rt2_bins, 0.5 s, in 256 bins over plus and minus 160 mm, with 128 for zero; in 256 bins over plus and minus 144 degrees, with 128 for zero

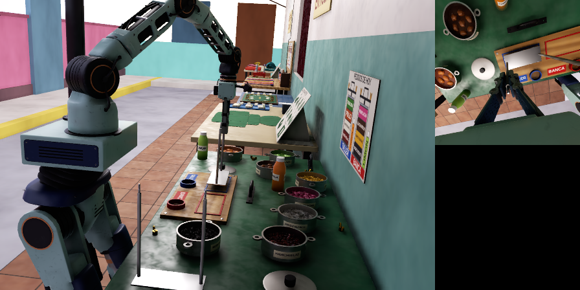R 337 514 220, -1 0 -100, 0 -100 0, 8. Base. Camera 492 -1027 548, -11 96 -25, 99 13 5

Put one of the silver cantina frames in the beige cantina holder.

0 133 127 118 129 130 128 255 128 128 128
